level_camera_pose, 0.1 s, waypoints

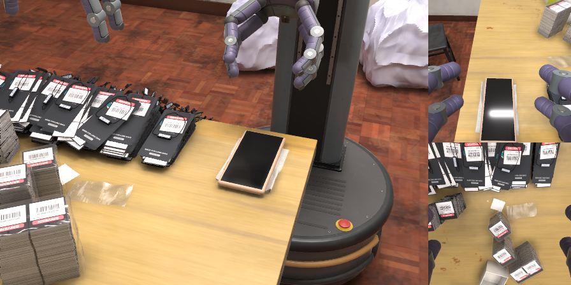R -229 286 704, 0 100 0, 95 0 -31, 151, tips 22 -87 176, 22 87 176, -22 87 176, -22 -87 176. L 84 382 738, -28 54 -80, -94 0 33, 91, tips 22 55 176, 22 -55 176, -22 -56 176, -22 55 176. Camera 547, 0 58 81, 100 0 0
R443572426500600500595500469151t500500500i500500500m500500500r500500500 L521595434472554420406500533091t500500500i500500500m500500500r500500500

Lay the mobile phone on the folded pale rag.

done
